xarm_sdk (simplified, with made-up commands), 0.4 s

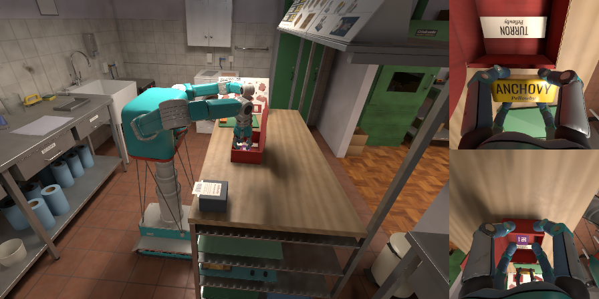R 494 -216 176, 8 25 -97, -71 70 12, 43, tips 0 -28 124, 28 0 123, 0 28 123, -28 0 123. L 498 154 116, 0 0 -100, -71 -71 0, 62, tips 0 38 123, 38 0 123, 0 -38 123, -38 0 123. Base. Camera 479 -1111 688, -7 85 -52, 100 10 3
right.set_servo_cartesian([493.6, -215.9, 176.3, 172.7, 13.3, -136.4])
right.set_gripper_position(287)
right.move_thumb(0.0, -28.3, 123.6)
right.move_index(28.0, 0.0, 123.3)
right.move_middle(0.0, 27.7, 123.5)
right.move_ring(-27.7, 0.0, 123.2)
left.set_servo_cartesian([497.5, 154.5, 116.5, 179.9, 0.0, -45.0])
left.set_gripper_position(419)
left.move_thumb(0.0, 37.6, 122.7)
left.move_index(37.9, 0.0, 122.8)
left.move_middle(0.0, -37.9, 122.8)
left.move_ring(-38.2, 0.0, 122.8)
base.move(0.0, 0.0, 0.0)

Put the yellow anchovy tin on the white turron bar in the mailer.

right.set_servo_cartesian([493.6, -216.0, 176.4, 172.7, 13.3, -136.4])
right.move_thumb(0.0, -28.0, 123.5)
right.move_index(28.6, 0.0, 123.4)
right.move_middle(0.0, 27.7, 123.6)
right.move_ring(-27.7, 0.0, 123.6)
left.set_servo_cartesian([517.8, 67.7, 111.2, 180.1, -0.4, -44.7])
left.set_gripper_position(321)
left.move_thumb(0.0, 22.4, 118.4)
left.move_index(15.5, 0.0, 116.4)
left.move_middle(0.0, -14.4, 115.7)
left.move_ring(-14.9, 0.0, 116.2)
base.move(0.1, 0.0, 0.0)
